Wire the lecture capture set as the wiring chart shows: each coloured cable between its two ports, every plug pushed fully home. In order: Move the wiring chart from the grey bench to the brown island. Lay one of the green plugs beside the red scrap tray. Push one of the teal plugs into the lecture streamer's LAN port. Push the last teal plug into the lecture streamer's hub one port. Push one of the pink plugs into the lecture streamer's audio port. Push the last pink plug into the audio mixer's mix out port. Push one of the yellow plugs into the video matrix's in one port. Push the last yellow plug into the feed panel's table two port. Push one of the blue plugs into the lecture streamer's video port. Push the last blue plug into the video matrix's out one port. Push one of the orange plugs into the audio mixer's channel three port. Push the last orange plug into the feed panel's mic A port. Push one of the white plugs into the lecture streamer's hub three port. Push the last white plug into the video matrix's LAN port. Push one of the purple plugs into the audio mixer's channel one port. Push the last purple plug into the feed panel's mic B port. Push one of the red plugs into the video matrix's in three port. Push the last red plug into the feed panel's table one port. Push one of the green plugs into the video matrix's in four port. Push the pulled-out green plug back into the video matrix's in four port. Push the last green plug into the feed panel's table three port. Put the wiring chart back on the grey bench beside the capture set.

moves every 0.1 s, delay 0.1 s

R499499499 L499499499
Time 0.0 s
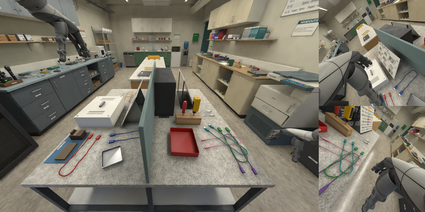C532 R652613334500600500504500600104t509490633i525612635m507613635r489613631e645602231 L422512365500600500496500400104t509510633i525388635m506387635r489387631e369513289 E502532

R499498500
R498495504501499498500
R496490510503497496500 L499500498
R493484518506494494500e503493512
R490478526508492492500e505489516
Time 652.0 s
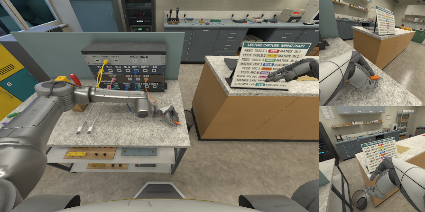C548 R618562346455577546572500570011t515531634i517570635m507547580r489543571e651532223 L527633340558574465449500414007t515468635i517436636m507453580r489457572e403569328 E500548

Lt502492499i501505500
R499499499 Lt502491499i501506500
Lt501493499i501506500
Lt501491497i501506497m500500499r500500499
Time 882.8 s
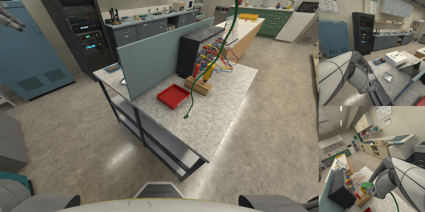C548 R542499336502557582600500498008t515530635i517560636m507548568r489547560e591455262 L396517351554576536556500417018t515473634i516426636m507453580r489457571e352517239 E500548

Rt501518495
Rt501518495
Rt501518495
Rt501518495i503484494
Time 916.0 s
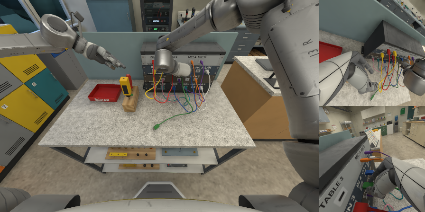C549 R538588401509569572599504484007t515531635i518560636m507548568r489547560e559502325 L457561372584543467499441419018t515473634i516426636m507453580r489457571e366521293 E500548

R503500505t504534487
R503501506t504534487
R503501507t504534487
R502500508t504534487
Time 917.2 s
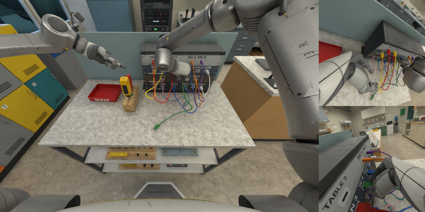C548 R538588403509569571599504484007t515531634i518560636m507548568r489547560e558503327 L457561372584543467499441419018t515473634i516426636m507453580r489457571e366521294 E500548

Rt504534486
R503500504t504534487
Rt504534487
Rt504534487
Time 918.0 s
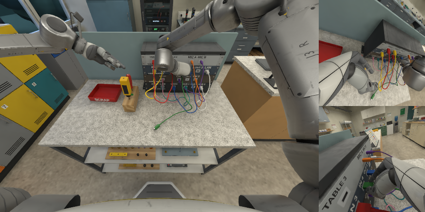C548 R538588403509569571599504484008t515530634i517561636m507548568r489547560e558503326 L457560367584543467499441419018t515473634i516426636m507453580r489457571e365519290 E500548

Ri500501500 L513507455500497505500
R500497489501498500500t500500499 L522515454500495507500
R499494473501495499500t500499500i500501500 L529520457500494507500
R495485457500492498500t499496500i499505499m500500501r500499501e501473485 L533525461500494507500e509484506
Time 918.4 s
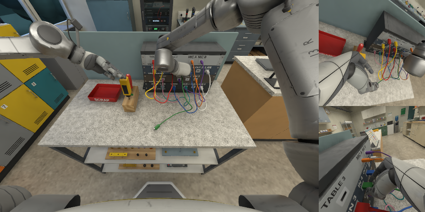C549 R538587398507569572599503487011t515529634i517563636m507548568r489547560e559499324 L464567349583550473509442419018t515473634i516426636m507453580r489457571e362515282 E500548

R490475447500490497500t499494500i499511499m500498504r500498505 L534529464499494508500
R489467447500487497500t499496500m500499508r500497507 L534533468499494508500
R491464452499483498500t500502500i499504500m500499505r500497507 L534535472498494508500
R493465462498477498500t500501500i500503500r500499505 L535537475498494509500
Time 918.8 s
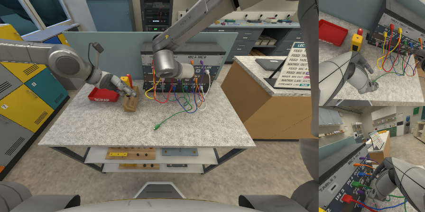C548 R533574378496568573600500506019t514524634i516574635m507547574r489544567e563483313 L478581337579557480522442421018t515473634i516426636m507453580r489457571e371507291 E500548

R495470471497471498500i500502500m500500502r500500504 L536538478498494509500
R495473477497466498500e544475467 L535540480498493509500
R493474479497465497500m500500502e548480466 L533542481497493508500
R490474479498465497500m500500502e551487466 L530543483497493508500
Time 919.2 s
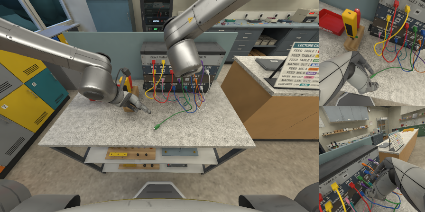C549 R529564368470571564590498544020t514525634i516576635m507547576r489544571e574473303 L489596329574565484533443425018t515473634i516426636m507453580r489457571e387501306 E500548

R487476478499464497500m500500502e552494468 L528544486497493508500
R487480476499464497500m500500502e551499470 L524542489498493507500
R487486474499464497500m500500502e546504473 L520538492498494505500
R487493471500464497500m500500502e541509478 L514532494498496504500
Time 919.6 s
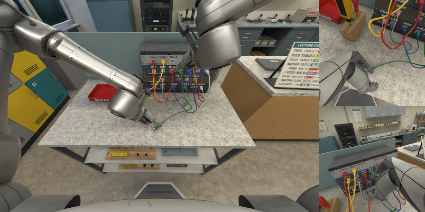C549 R521556357445575538552495585020t514525634i516576635m507546579r489544571e598470286 L501616324569571488546444431018t515473634i516426636m507453580r489457571e413514328 E500548

R487500469500464498500e535510482 L508526496499497503500
R488505470500464498500e526509487 L504520498499498502500
R488509470501464498500e513503491 L501517500
R489512472501464498500e498496496 L497511502
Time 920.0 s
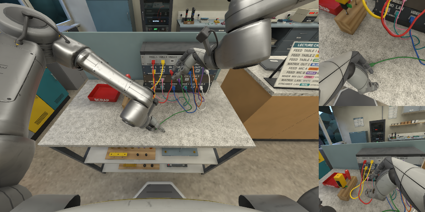C548 R516557344437577508503493600020t514525634i517576635m507546580r489544571e608472279 L503626323567573488550444434018t515473634i516426636m507453580r489457571e420522332 E500548

R490514473501465498500 L493505504
R493510481501474499500 L492500506
R496505490 L492499506
R499501497500497500500 L493499506
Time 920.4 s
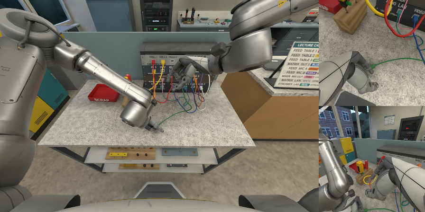C549 R513562335439578487468491594020t514525634i517576635m507546580r489544571e605470279 L501627326567573488550444434017t515473634i516426635m507453580r489457571e417523331 E500548

L494499505
L495500504
L494501504
L494501504
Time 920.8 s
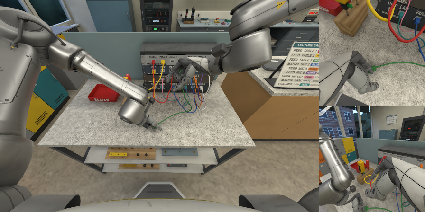C548 R513562335439578486467491594020t514525634i517576635m507546580r489544571e604470279 L499627328567573488550444434017t515473634i516426636m507453580r489457571e415522331 E500548

L495501503
L497502502
L498503501
hold
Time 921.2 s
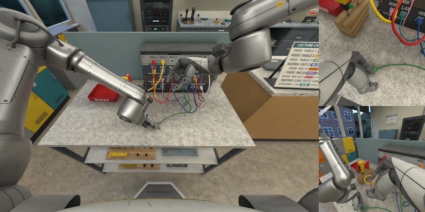C548 R513562335439578486467491594020t514525634i516576635m507546580r489544571e604470279 L497628330567573488550444434017t515473634i516426635m507453580r489457571e413522330 E500548

L499501500
L497501497
L494500493
L492500491i499497501
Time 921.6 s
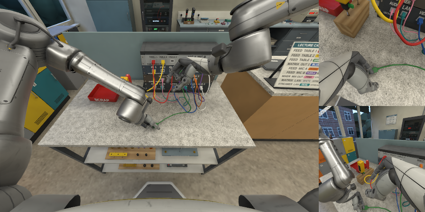C549 R513562335439578486467491594020t514525634i516576635m507546580r489544571e604470279 L496628329567573488550444434016t515473634i517428635m507453580r489457571e412523330 E500548

L491500490i499496501
L491500490e495499498
L491500490
L492500491
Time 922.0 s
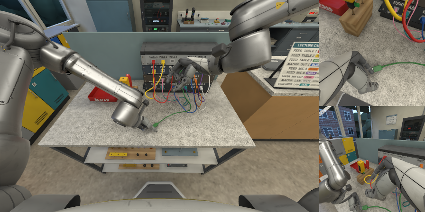C548 R513562335439578486467491594020t514525634i517576635m507546580r489544571e605470280 L492629325567573488550444434018t515473634i516425636m507453580r489457571e409523329 E500548

L492500491i500501500
L494499492
hold
Li500501499
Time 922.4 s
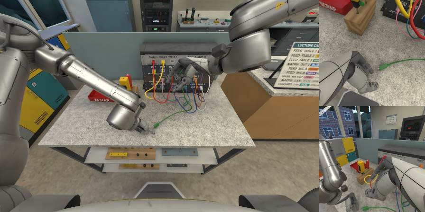C548 R513562335439578486467491594020t514525634i517576635m507546580r489544571e605470280 L490629323567573488550444434017t515473634i516425636m507453580r489457571e407524328 E500548

hold
hold
hold
L499499499
R498500499 L498500499
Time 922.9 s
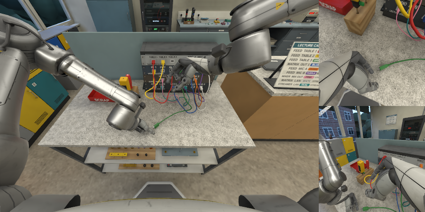C549 R513562335439578486467491594020t514525634i517576635m507546580r489544571e605470280 L490629323567573488550444434017t515473634i516427635m507453580r489457571e407524328 E500548

R497500499
hold
hold
hold
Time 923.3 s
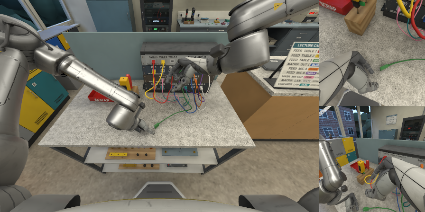C549 R513562335440578486467491594020t514525634i516576635m507546580r489544571e605470280 L489629323567573488550444434017t515473634i516427635m507453580r489457571e406524328 E500548

L499503502509497504500
L500505506517493508500
L504505509520492509500e542523518
R501499499 L508504509520492509500
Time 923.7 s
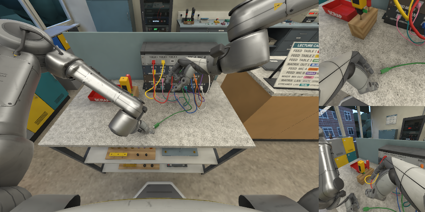C548 R513562335440578486467491594020t514525634i517576635m507546580r489544571e605470280 L489631325562578503557458430017t515473634i516426635m507453581r489457571e411528331 E500548

L509504507519493509500
L509503506517494509500
L509502506512496506500
L509502506507497503500
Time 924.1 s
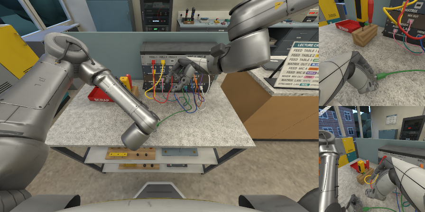C549 R513562335439578486467491594020t514525634i517576635m507546580r489544571e604470280 L492632330551581528567484427017t515473634i516426635m507453581r489457571e433537337 E500548

L507502506
L505501505
L503500503
Lt501498500
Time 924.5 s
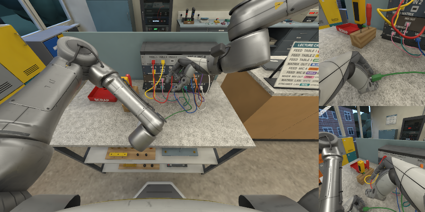C549 R513562335439578486467491594020t514525634i517576635m507546580r489544571e604470280 L495633333550581531568486428017t515473634i516426635m507453581r489457571e436539337 E500548

Lt501495500i500504500
Lt501495500
Lt501495500
Lt501496500i500504500
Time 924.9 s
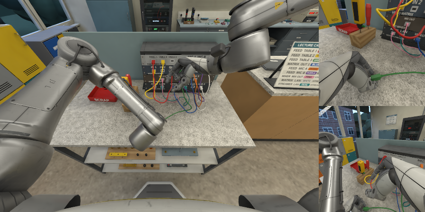C548 R513562335439578486467491594020t514525634i516576635m507546580r489544571e604470280 L495633333550581531568486428011t515468634i517429635m507453580r489457571e436539337 E500548

Lt501496500i500504500
Lt501496500i500504500
Lt500496500i500504500
Lt500496500i500504500
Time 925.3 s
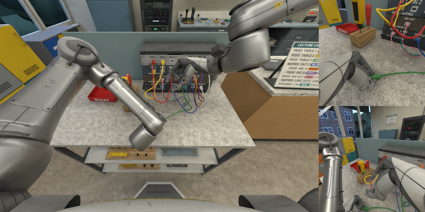C548 R513562335439578486467491594020t514525634i517576635m507546580r489544571e604470280 L495633333550581531568486428004t516463634i517434635m507453580r489457571e436539337 E500548

Lt501496500i501504500
Lt500500499i500501500
Lt501494498i501506498m500500499r500500499
Lt501487496i502512496m500500497r500500497
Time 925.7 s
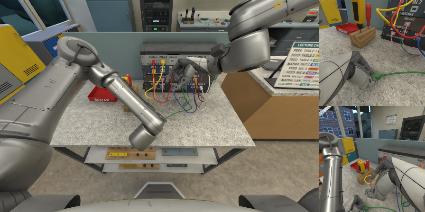C548 R513562335439578486467491594020t514525634i517576635m507546580r489544571e604470280 L495633333550581531568486428001t516462634i517436636m507453580r489457571e436539337 E500548

Lt502483494i503516494m500500496
Lt501484494r500500497
Lt501484494i502516494m500500497r500500497
Lt501485495m500500497r500500497
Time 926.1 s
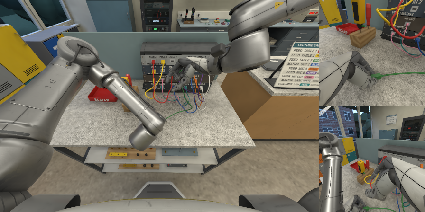C549 R513562335439578486467491594020t514525634i516576635m507546580r489544571e604470280 L495633333550581531568486428000t517460634i518437635m507453577r489457568e436539337 E500548

Lt501485495m500500497r500500497
Lt502484495m500500497r500499497
Lt502484494m500500497r500499497
Lt502484494m500500497r500499497
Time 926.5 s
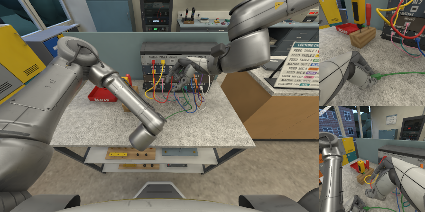C549 R513562335439578486467491594020t514525634i517576635m507546580r489544571e604470280 L495633333550581531568486428000t517460634i517437635m507453573r489456564e436539337 E500548

Lt502484494m500500497r500499498
Lt502484494m500500497r500499498
Lt502484494m500499497r500499499
Lt502484494r500498499
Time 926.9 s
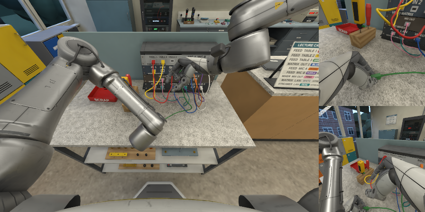C549 R513562335439578486467491594020t514525634i517576635m507546580r489544571e604470280 L495633333550581531568486428000t517460634i517437635m507452569r489455561e436539337 E500548

L499498499t502481493i504519492r500499500
L498491497t503472487i505528486
L496484496498501498500t503470486i505530485
L494483496492502493500t504470486
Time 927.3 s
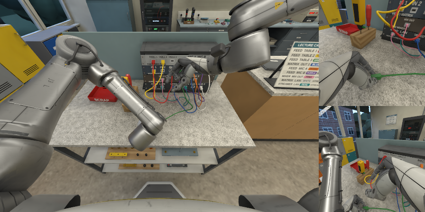C549 R513562335439578486467491594020t514525634i517576635m507546580r489544571e604470280 L494630332550581530568485428000t517459634i519438635m507452568r489453561e434536337 E500548

R499500497 L492485496487503488500t504470486
R498504489500498500500 L491488496484504485500t504470486e440479482
R498510480500497500500 L491490496482505484500t504470486e439481477
R498517474500496501500 L492491496482505484500t504470486e442482475
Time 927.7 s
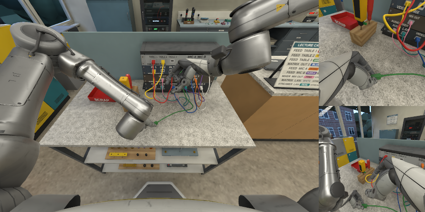C549 R513563332440578485466491594020t514525634i517576635m507546580r489544571e606471280 L493625330564576514561462430000t517459634i518438635m507452568r489453561e419529333 E500548

R496522473499495501500 L493491496482505484500t504470486
R493528476499495501500 L493492495481506485500t504470486
R488532480499495501500e515546535 L492493495481506486500t504470486
R487532486500495501500e508544535 L492493495483505486500t504470486
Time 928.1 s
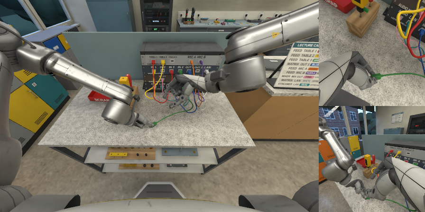C548 R510573322440578481460492591020t514525634i517576635m507546580r489544571e617485287 L490622328578562491545434441000t517459634i518438635m507452568r489454561e398523324 E500548

R487529490500496501500e504542532 L493494495484504487500t504470486e488485487
R487528493500497501500e504545530 L494494496485503488500t504470486e477506486
R488528496500496501500e504547528 L495495499485503489500t504470486
R488529499500496501500e501547526 L494497497484504488500t504470486
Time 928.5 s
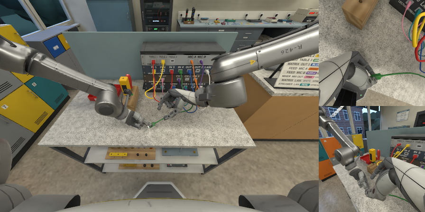C548 R504587319441577476454492588020t514525634i516576635m507546580r489544571e619507303 L488618325586543473529414458000t517459634i518438635m507452568r489453561e385523315 E500548

R488528502 L492497495482504486500t504470486
R489526504e497540519 L491497493481504486500t504470486
R492523504500500501500e498536514 L492498492480505486500t504470486
R494520504e498530511 L494500492482504487500t504470486
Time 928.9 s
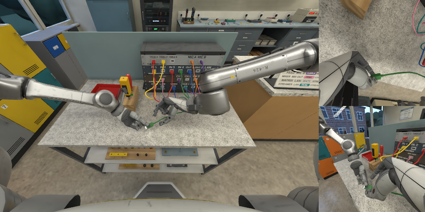C549 R500597320441577475452492587020t514525634i517576635m507546580r489544571e620520310 L486617323589522461514403479000t517459634i518438635m507452568r489453561e374540308 E500548

R496517505 L497500495489502491500t504470486
R497513505 Lt504470486
R498507503 Lt504470486
Lt504470486
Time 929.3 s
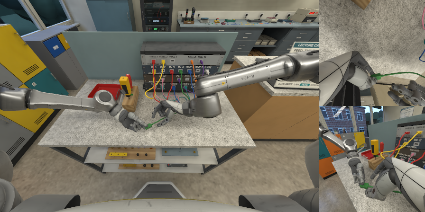C549 R498604323440576475452491587020t514525634i516576635m507546580r489544571e618530314 L484616322590508456504400491000t517459634i518438635m507452568r489453561e370550304 E500548

Lt504470486
Lt504470486
Lt504470486
Lt505470486
R501499499 Lt505470486
R502499499 Lt505470486
L501499499t505470486
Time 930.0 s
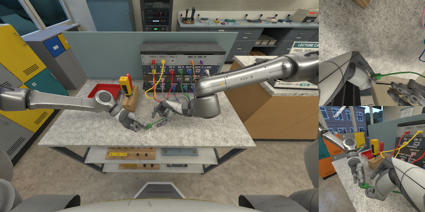C549 R498604323440576475452491587020t514525634i516576635m507546580r489544571e618531314 L484616322590507456504400492000t517459634i518438635m507452568r489453561e369550304 E500548

Lt505470486
Lt505470486
Lt505470486
Ri500501500
R497502499t500503500i500498500
R493507500502500499500t500507499i500494499m500501498r500500498
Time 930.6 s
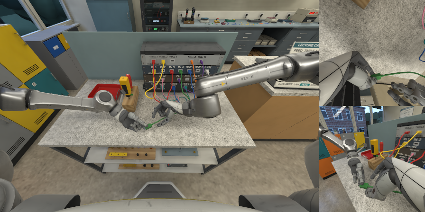C549 R498604323440576475452491587020t514525634i517576635m507546580r489544571e618530314 L484616322590507456504400492000t517459634i518438635m507452568r489453561e370550304 E500548

R491510501503500499500t500502500i500499500m500501500r500499500e494520508
R491511500503500499500t500498500r500500501e496523507
R491510499503500499500e495522507
R492509499503500499500
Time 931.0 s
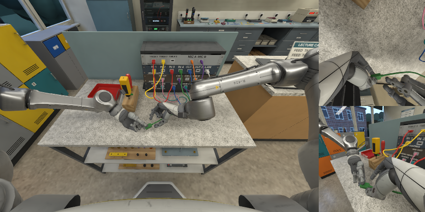C549 R494609323442578478452489587018t515527634i517575635m507547580r489544572e616539317 L484616322590507456504400492000t517459634i518438635m507452568r489453561e369550304 E500548

R492509498
R493509497
R494508497
R495507497e497514504
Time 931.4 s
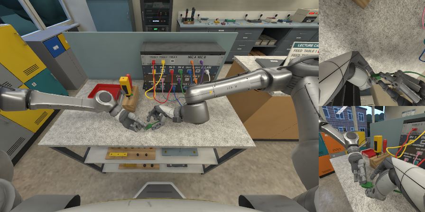C549 R491613323442579479452488587019t515526634i517575635m507547580r489544572e613544319 L484616322590507456504400492000t517459634i518438635m507452568r489453561e370550304 E500548

R496505497e499513502
hold
hold
hold
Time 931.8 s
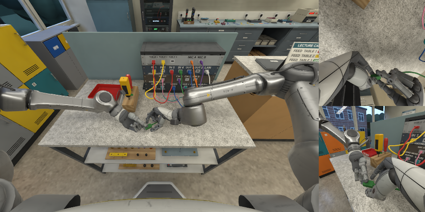C549 R490615323442579479452488587019t515526634i517575635m507547580r489544572e613549320 L484616322590507456504400492000t517459634i518438635m507452568r489453561e370550304 E500548

Rt500502500i499499500
Rt501505500i500496500
Ri500496500
Rt501504500i500495500
Rt501503500i500496500
Rt500503500i500496500
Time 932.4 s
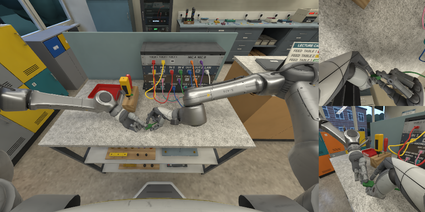C549 R490615323442579479452488587012t515531634i516571635m507547580r489544572e613549320 L484616322590507456504400492000t517459634i518438635m507452568r489453561e370551304 E500548

Rt500503500i500495500
Rt500501500i500495500
Rt500498500i501495500
Rt500504499i500496499r500500499
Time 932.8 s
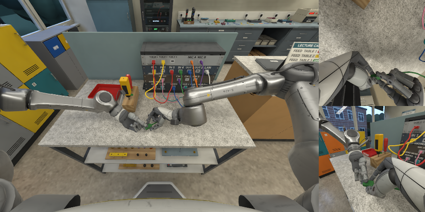C549 R490615323442579479452488587008t516533634i517567636m507547580r489544572e613549320 L484616322590507456504400492000t517459634i518438635m507452568r489453561e370550304 E500548

Rt501512497i501491497m500500497r500500497
Rt502519494i503485494
Rt502518495m500500496r500500497
Rt502517495i503484494m500500497r500500497
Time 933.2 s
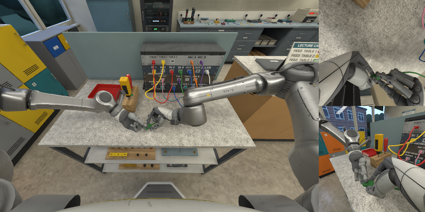C549 R490615323442579479452488587006t516534634i517565635m507548578r489544569e613549320 L484616322590507456504400492000t517459634i518438635m507452568r489453561e370550304 E500548

Rt501517495m500500497r500500497
Rt501516495m500500497r500500497
Rt502517495m500500497r500501497
Rt502517495m500500497r500501497
Rt502517495m500500497r500501497
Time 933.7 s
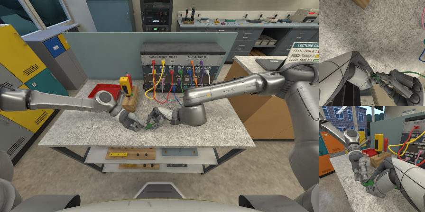C549 R490615323442579479452488587006t516535634i518565635m507548572r489544564e613549320 L484616322590507456504400492000t517459634i518438635m507452568r489453561e370550304 E500548

Rt502517495m500500497r500501497
Rt502516495m500500497
Rt502516495m500501498r500501498
Rt502517495
Rt502521493i503479492r500501500 Lt504478491i503521491
Rt504530488i505471487 Lt501494498i500506498
